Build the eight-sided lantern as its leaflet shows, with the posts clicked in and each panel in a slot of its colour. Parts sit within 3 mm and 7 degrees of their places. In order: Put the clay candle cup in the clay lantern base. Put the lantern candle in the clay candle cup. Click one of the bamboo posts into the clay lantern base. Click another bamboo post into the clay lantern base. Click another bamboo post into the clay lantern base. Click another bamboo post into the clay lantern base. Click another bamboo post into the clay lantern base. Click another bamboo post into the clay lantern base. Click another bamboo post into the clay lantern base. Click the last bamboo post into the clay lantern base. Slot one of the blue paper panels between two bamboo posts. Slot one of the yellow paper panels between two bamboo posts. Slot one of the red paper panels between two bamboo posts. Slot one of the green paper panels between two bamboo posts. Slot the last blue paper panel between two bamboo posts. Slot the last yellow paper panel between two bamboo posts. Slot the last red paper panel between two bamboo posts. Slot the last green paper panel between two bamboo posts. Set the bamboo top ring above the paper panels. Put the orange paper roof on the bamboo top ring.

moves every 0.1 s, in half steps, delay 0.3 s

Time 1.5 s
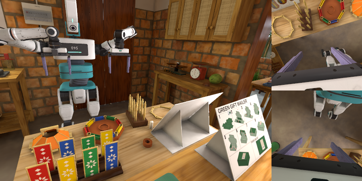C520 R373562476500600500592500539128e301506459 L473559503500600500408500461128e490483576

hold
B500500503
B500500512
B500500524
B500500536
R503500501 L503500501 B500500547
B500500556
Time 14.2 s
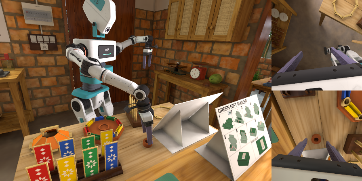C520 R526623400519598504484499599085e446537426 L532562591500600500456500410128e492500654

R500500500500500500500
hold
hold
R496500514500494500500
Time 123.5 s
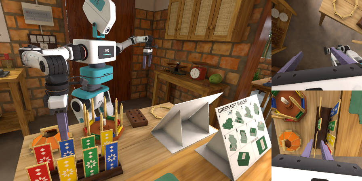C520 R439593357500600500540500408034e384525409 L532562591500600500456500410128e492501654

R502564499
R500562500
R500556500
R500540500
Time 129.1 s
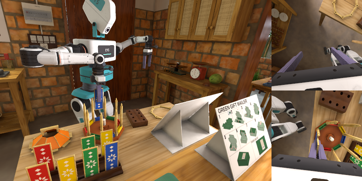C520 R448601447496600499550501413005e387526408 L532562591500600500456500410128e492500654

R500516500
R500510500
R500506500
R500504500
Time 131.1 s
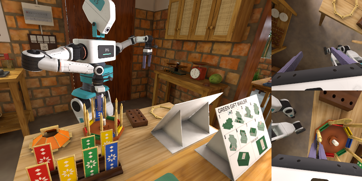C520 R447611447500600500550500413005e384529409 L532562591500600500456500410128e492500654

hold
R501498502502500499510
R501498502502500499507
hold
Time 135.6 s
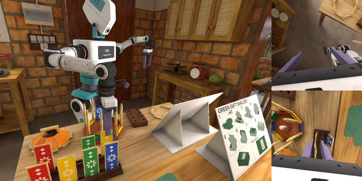C520 R475598373500600500542500409033e409527409 L532562591500600500456500410128e492501654

R502556499
R500540500
R500524500
R499510498
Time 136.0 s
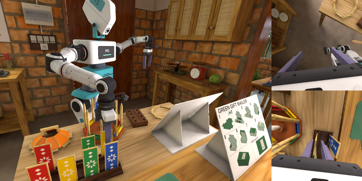C520 R475614373500600500542500409033e411532409 L532562591500600500456500410128e492501654

R500502500
hold
R500500500500500500468
hold
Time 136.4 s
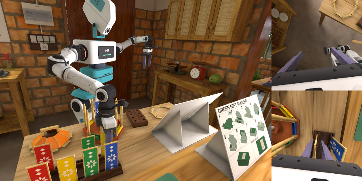C520 R475617373500600500542500409033e411533409 L532562591500600500456500410128e492501654

hold
hold
hold
hold
hold
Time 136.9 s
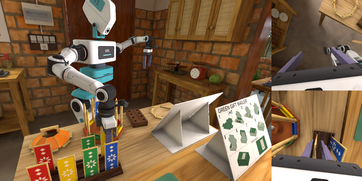C520 R475617373500600500542500409005e411533409 L532562591500600500456500410128e492501654

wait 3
R500478500
R500454500
R498428501
R497410505500498500500
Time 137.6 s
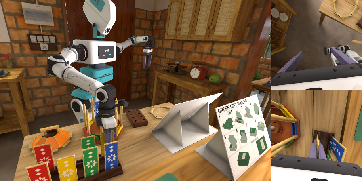C520 R475615373500600500542500409005e411533409 L532562591500600500456500410128e492501654

R492402513500494500500
R486400522501492502500
R480404530501488502500
R474410541503482501500
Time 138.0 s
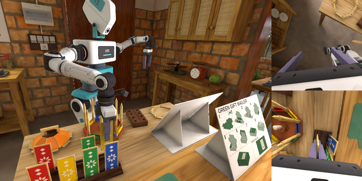C520 R475599374501600499543499410005e406526408 L532562591500600500456500410128e492501654

R465420554503478501500
R458432565501474502500e448482501
R453446573501468502500e446484503
R447460581503466501500
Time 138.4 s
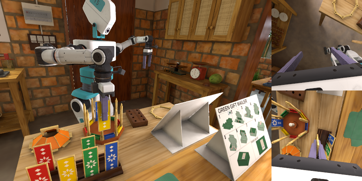C520 R470578382501600499553499415005e398521408 L532562591500600500456500410128e492501654

R444474584503464501500
R445484586503464503500
R445496588503464503500
R445502588503464501500
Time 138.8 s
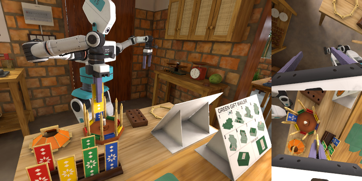C520 R457566400501600498574498433005e384519409 L532562591500600500456500410128e492501654

R445508586504464501500
R447510581505464503500
R456512570503470503500
R468512555503478501500
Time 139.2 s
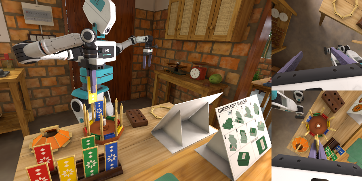C520 R445566419501600498590498456005e373522411 L532562591500600500456500410128e492501654

R479510537503486501500
R488506521503492501500
R495504510
hold
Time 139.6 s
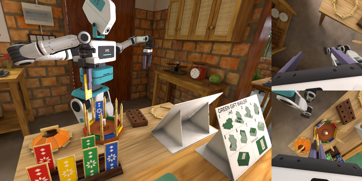C520 R437568430500600499596499471005e367524414 L532562591500600500456500410128e492501654

R500500500
hold
R500500500500498500500
hold
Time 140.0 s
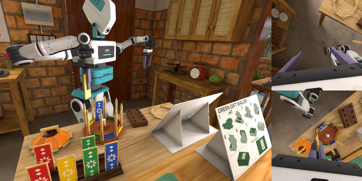C520 R436569432500600500596500473005e367524414 L532562591500600500456500410128e492501654

hold
R501518497
R501540497
R499562498500498500500
R499578498
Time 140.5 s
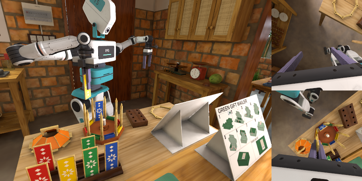C520 R436569432500600500597500474005e366524414 L532562591500600500456500410128e492501654

R500590500
R500592500497500499500
R500588500494500500500
R500580500492500501500
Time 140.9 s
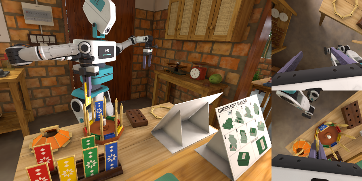C520 R436584432499600500597501475005e363525415 L532562591500600500456500410128e492501654

R501564502
R500544500
R500526500
R500514500
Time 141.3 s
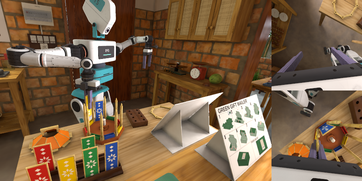C520 R436605432499600496597500475005e365526414 L532562591500600500456500410128e492501654

R500508500
R500506500
R500504500
hold
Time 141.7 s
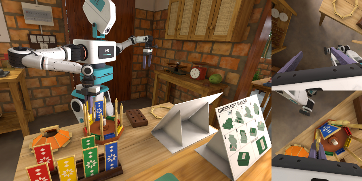C520 R436609432499600496597500475005e366527414 L532562591500600500456500410128e492501654

R501502502
R501502504
R501500504502500499500
R501500504
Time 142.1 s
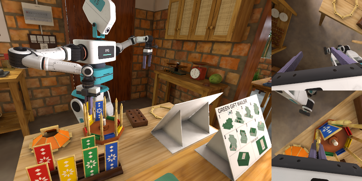C520 R436610432499600496597500475005e366527414 L532562591500600500456500410128e492501654

R501502504502500499500
R501506502
R500510500504500499500
R499512498506500498500
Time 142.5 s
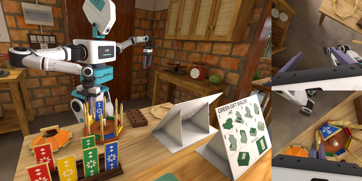C520 R436610433499600497597500475005e366527414 L532562591500600500456500410128e492501654

R499512498
R499514498
R499512498502500499500
R501510497
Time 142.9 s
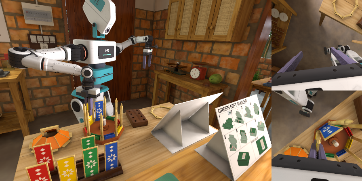C520 R436612432500600499597500475005e366527414 L532562591500600500456500410128e492501654

hold
hold
hold
R500502500500500500510
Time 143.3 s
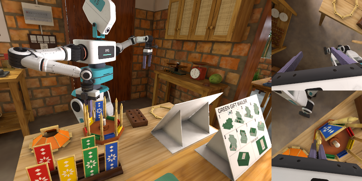C520 R436614432500600500597500475005e366527414 L532562591500600500456500410128e492501654

R500502500500500500507
hold
hold
hold
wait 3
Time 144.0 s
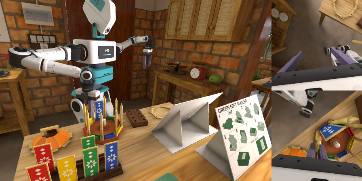C520 R436615432500600500597500475012e366527414 L532562591500600500456500410128e492501654

R500496500500500500521
R500490500
R500478500
R500462500
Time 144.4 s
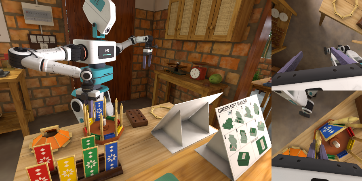C520 R436615432500600500597500475012e366527414 L532562591500600500456500410128e492501654

R500442500
R500424500
R500414500
R500412500
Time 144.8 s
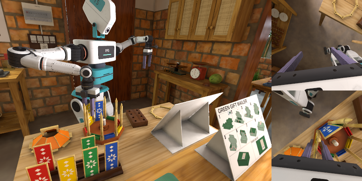C520 R436608432500600500597500475033e364526415 L532562591500600500456500410128e492501654

R500420500
R500434500
R500454500
R500472500
